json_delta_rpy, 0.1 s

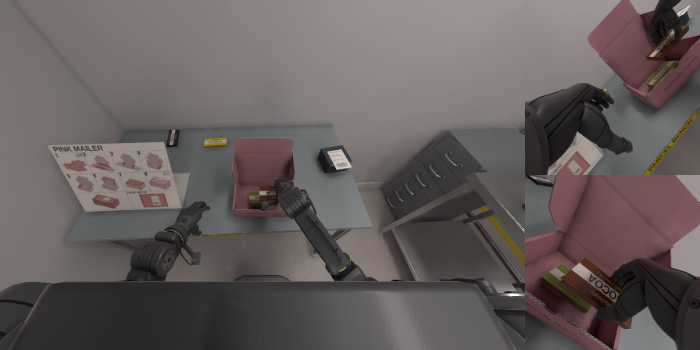R 445 -60 127, 11 7 -99, 99 2 11, 49, tips 12 10 104, 18 72 105, 3 72 105, -11 72 102, -23 68 92. L 326 200 163, 27 -6 -96, -94 20 -28, 70, tips 12 2 104, 17 -80 106, 3 -81 106, -11 -81 102, -23 -79 90. Base. Head 0 56. Camera 122 1 736, 56 0 -83, 0 -100 0

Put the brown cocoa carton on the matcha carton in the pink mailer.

{"right": {"position": {"x": 8.0, "y": 9.5, "z": -8.2}, "rotation": {"roll": 0.1, "pitch": 1.6, "yaw": -0.3}, "grip": 0.43}}
